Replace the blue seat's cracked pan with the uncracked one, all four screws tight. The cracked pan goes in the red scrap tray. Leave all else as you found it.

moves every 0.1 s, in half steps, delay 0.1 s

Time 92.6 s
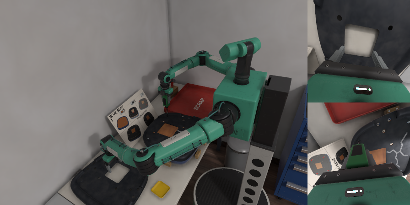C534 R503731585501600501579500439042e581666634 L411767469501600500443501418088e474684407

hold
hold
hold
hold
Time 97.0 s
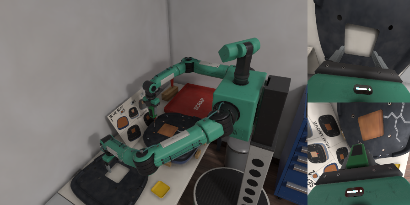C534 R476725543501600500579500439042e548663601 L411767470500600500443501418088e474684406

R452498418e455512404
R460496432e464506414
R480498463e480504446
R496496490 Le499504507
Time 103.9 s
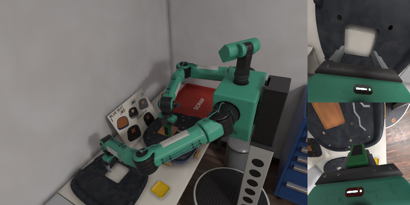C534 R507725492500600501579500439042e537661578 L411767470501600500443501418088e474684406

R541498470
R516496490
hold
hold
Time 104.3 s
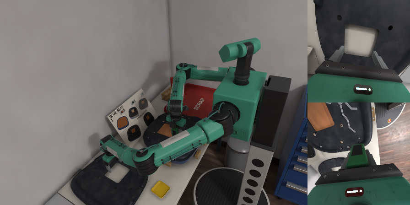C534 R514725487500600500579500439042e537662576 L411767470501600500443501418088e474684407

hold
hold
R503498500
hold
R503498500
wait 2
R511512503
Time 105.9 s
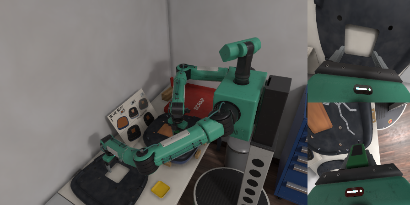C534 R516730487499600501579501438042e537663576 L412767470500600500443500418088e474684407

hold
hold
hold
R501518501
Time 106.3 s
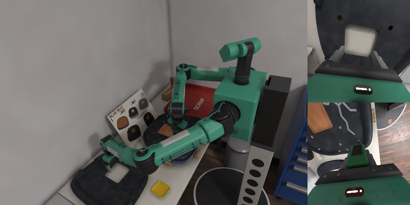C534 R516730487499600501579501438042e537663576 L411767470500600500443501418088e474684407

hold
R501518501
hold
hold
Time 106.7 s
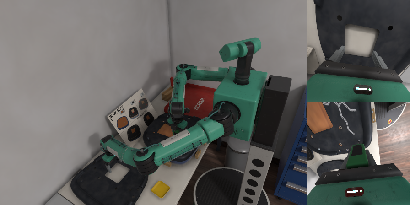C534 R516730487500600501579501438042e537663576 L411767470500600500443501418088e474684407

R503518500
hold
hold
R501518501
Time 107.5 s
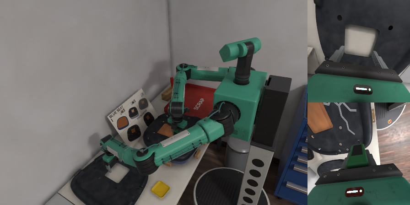C534 R516729487500600501579500438042e537663576 L411767470500600500443501418088e474684407

hold
hold
hold
hold
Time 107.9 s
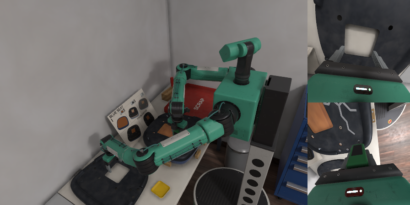C534 R516729487500600501579501438042e537663576 L411767470500600500443501418088e474684407

hold
hold
R503516503
R501514501
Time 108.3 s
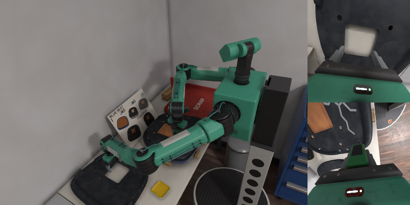C534 R516729487500600501579501438042e537663576 L411767470500600500443501418088e474684407

hold
hold
R504514501
hold
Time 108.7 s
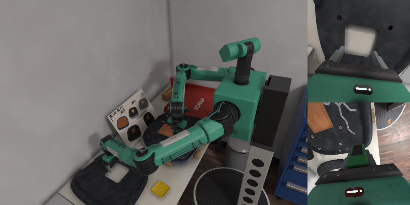C534 R516729487500600500579500439042e537663577 L411767470500600500443501418088e474684407

hold
hold
hold
hold
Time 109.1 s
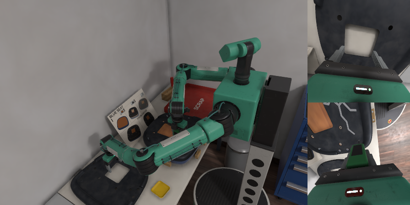C534 R516729487500600500579501439042e537663577 L411767470500600500443501418088e474684407

R503510503
R510488513
R520464528
R538464555
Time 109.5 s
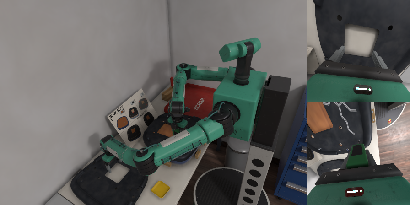C534 R517727489500600500579500439042e538661580 L411768470501600500443501418088e474684407

R552484578
R560496590e540494588
R558498592e545492585
R558498592e553494586
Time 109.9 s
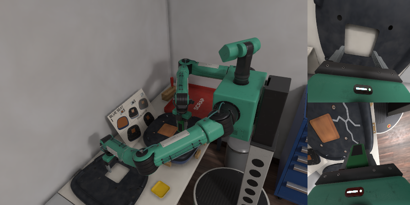C534 R527724506499600500579500439042e547659599 L411767470500600500443500418088e474684407

R558500592e560498588
R558500592
R560500593
R558500592
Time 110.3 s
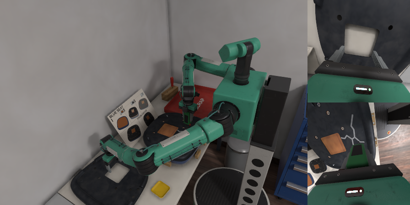C534 R538724523500600500579500439042e557659613 L411767470501600500443501418088e474684406

R558500592
R558500592503500500500
R558498589e603498569
R553498580e603498561
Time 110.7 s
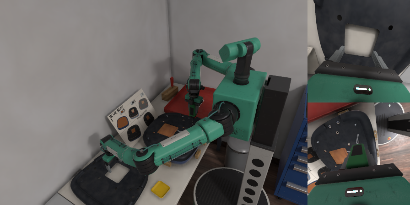C534 R550725543500600500579500439042e577660631 L411767470501600500443501418088e474684406

R544500566e591500545
R527500538
hold
R500496500
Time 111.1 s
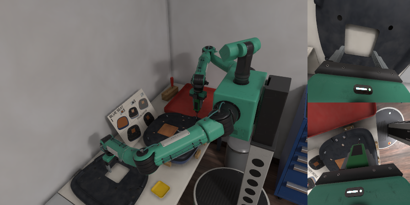C534 R559725556500600500579500439042e595660641 L412767470500600500443500418088e474684406

hold
hold
hold
R508512500
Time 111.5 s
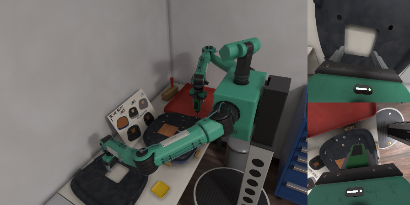C534 R559725556500600500579500439042e595660641 L411767470501600500443501418088e474684407

R511526497
R510526499
R506518500
R503514500
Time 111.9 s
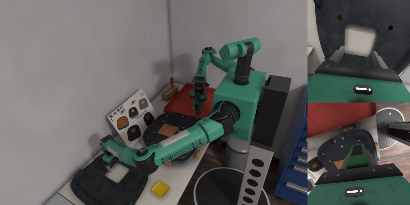C534 R560730556500600500579500439042e595663641 L411767470501600500443501418088e474684407

R503516500
R501518501
hold
hold
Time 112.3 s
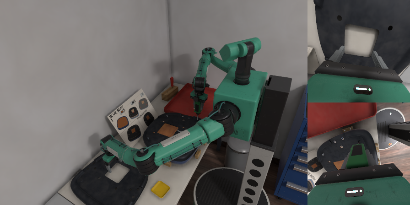C534 R560730556500600501579501439042e594663641 L412767469500600500443501418088e474684407

hold
hold
hold
hold
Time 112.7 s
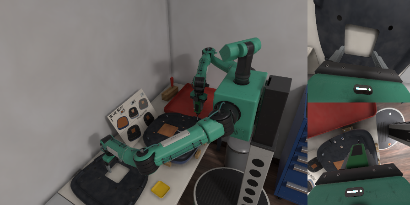C534 R560730556500600501579500439042e594663641 L411767470500600500443501418088e474684407

hold
R501518501
R501518501
hold
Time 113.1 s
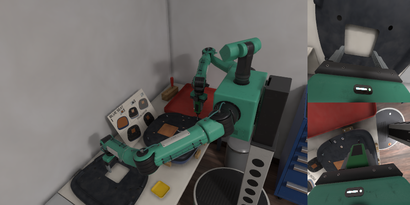C534 R560730556500600501579500439042e594663641 L411767470500600500443501418088e474684407

R501518501
hold
R503518503
hold
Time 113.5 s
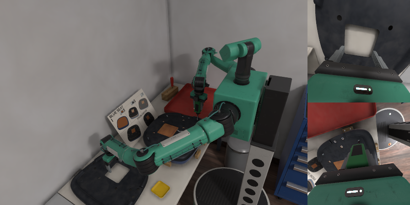C534 R560729556500600501579500439042e594663641 L411767470500600500443501418088e474684407

R501518501
hold
R501518501
hold
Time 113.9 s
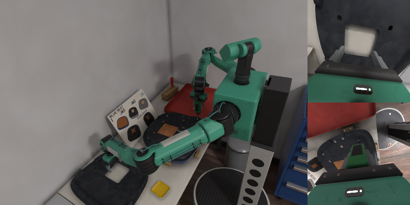C534 R560729556500600501579500439042e594663641 L411767470500600500443501418088e474684407

hold
hold
hold
hold
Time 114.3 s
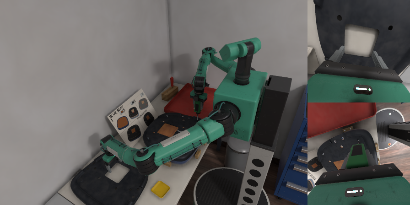C534 R560729556500600501579500439042e594663641 L411767470500600500443501418088e474684407

hold
hold
R503516503
R503514503
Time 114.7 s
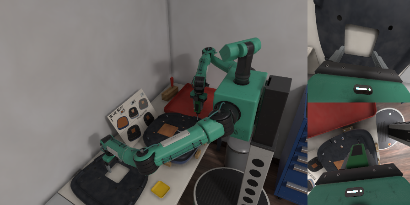C534 R560729556500600501579500439042e594663641 L411767470500600500443501418088e474684407

hold
hold
hold
hold
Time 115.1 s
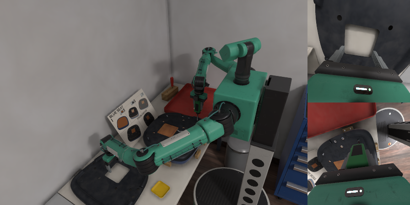C534 R560729556500600500579500439042e595663641 L411767470500600500443501418088e474684407

hold
hold
R503478503
R500448511500500500500
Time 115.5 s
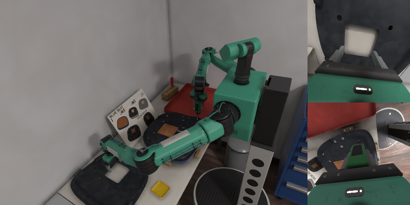C534 R560729556500600500579500439042e595663641 L411767470500600500443501418088e474684407

R486450545
R472474579e574486522
R466490599
R463496602500500500500
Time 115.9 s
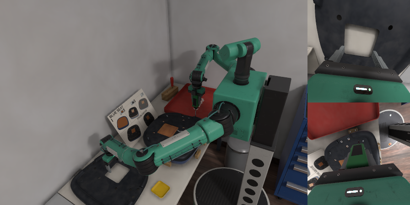C534 R555721567500600500579500439042e609658645 L411767470500600500443501418088e474684406

R462498600501500499500
R461496599
R462496600
R462496600e525500503
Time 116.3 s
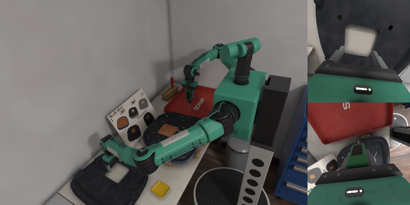C534 R548721587500600500579499439042e618660647 L411767470501600500443501418088e474684406

R463496599
R462496598
R461496599500500500500
R461496599
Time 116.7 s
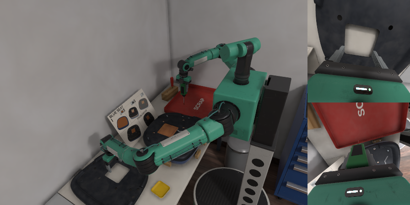C534 R539721608500600500579500439042e623661648 L411767470500600500443500418088e474684406

R461496596e487498499
R461496596e477496497
R461494596e467500496
R461494596e467502496
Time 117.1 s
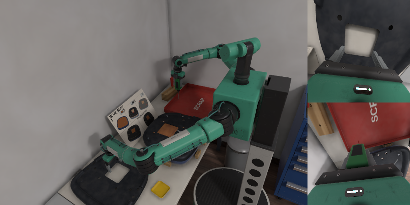C534 R530721631500600499579499439042e622661648 L411767470500600500443500418088e474684406

R459494598e460502494
R458494596500500500500e449504492
R459496595e445502487
R459496595
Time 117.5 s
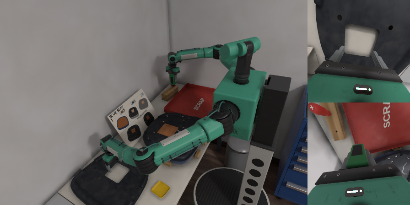C534 R521721652500600499579499439042e614662647 L411767470500600500443500418088e474683407

R459494595
R461494591
R465498578
R470496561501500501500
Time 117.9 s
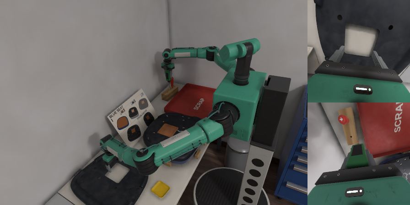C534 R512721676500600499579499439042e597663642 L411767470500600500443500418088e474684406

R485494533
hold
hold
hold
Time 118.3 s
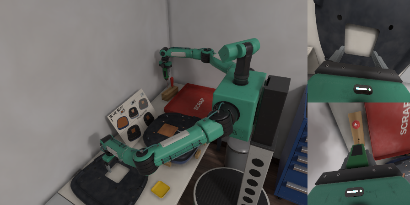C534 R509721683500600500579500439042e593664640 L411767470500600500443500418088e474684406

hold
hold
R500496497
R500496494
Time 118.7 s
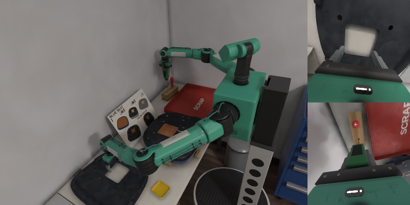C534 R509721683500600500579500439042e592664640 L411767470501600500443500418088e474684406

hold
hold
hold
R503522500
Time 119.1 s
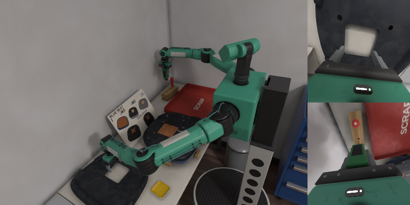C534 R508721682500600500579500439042e592664640 L411767470501600500443500418088e474684406

R503546500e484520496
R503550500
R503536500500500500500
R504526499
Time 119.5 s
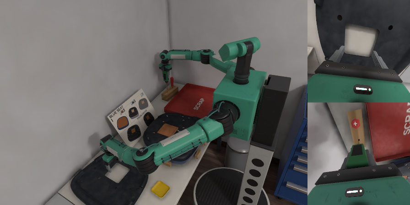C534 R508729682500600500579500439042e592667640 L411767470501600500443500418088e474683406

R503516497
R503508497
hold
hold
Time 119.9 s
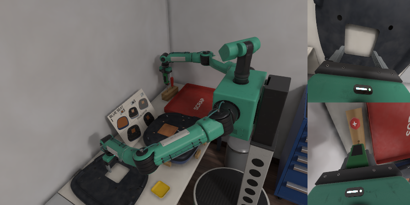C534 R508734682500600500579500439042e591670640 L411767470500600500443500418088e474683406

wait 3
R504494499
hold
R504494499
hold
hold
R503524500 L506522494
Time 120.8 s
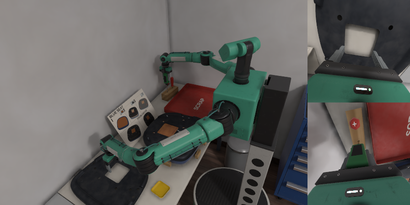C534 R509734682500600500579500439042e592669640 L411767470501600500443500418088e474683406

R503552500 L507548490
R503566500 L507554487499498501500
R501560499500500500530 L506542492
R504536499 L506532494
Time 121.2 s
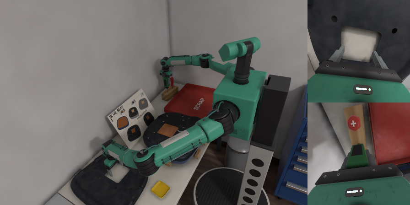C534 R508747683500600499579500439052e590676639 L412778468500600500444500417088e474688407

L503526497
L501514499
R501492499
R501464499e493480499
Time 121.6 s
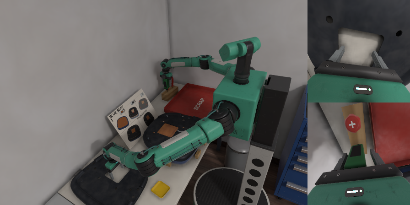C534 R509748683500600500579500439072e590677638 L412782468500600500444500417088e474689408

R503430497e501460501
R504404499
R504398493500500500516
R506416466
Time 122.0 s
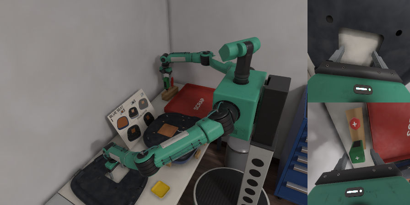C534 R509730682500600500579500439072e592667640 L412781468500600500444500417088e474690408

R506438438501498499500
R505466415e533480510
R504488400500498500500e528488508
R505500393e518498507
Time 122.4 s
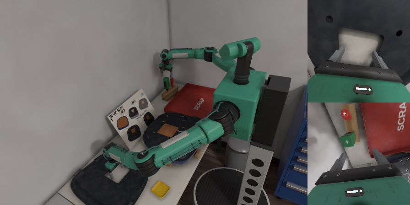C534 R509722665500600501580500440088e600662643 L412782468500600500444500417088e474690408

R503504393500498500500e511498503
R503510393
R501516394
R498522394497498500500
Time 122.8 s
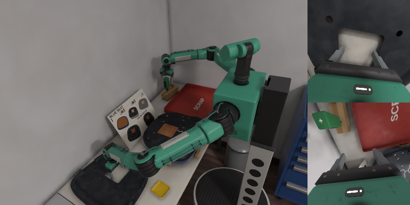C534 R510723645500600501580501440088e603662644 L412782468500600500444500417088e474690408

R496528397
R494530398499498501500e475508492
R494532398
R494532398500498500500
